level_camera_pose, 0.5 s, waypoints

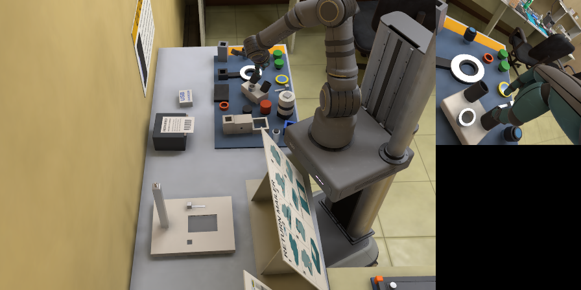R 131 1089 1276, -6 100 3, 55 1 83, 17, tips 13 19 105, 13 60 105, 5 36 62. Base. Camera 1225, -2 76 64, 100 3 0
R533772569494600503555501583017t500500500i500500500m500500500 B500500500

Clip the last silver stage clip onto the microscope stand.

R556784577500600501593500536017t500501500
